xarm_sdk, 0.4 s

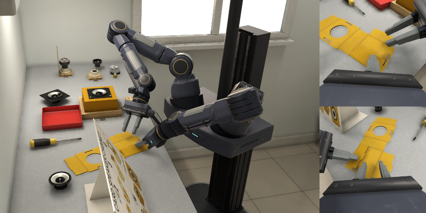R 419 -85 44, 63 38 -68, 48 -88 -5, 36. L 426 -1 22, 38 -65 -66, -87 -50 -1, 0. Base. Camera 1112 1029 854, -53 -70 -47, -81 58 5
right.set_servo_cartesian([418.6, -85.4, 43.9, -176.0, -47.2, 25.6])
right.set_gripper_position(281)
left.set_servo_cartesian([425.6, -1.3, 21.6, -178.9, -48.5, -61.1])
left.set_gripper_position(0)
base.move(0.0, 0.0, 0.0)

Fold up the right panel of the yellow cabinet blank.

right.set_servo_cartesian([411.2, -110.3, 44.9, -174.8, -46.4, 7.4])
right.set_gripper_position(344)
left.set_servo_cartesian([423.4, -0.2, 10.3, -179.7, -46.9, -60.1])
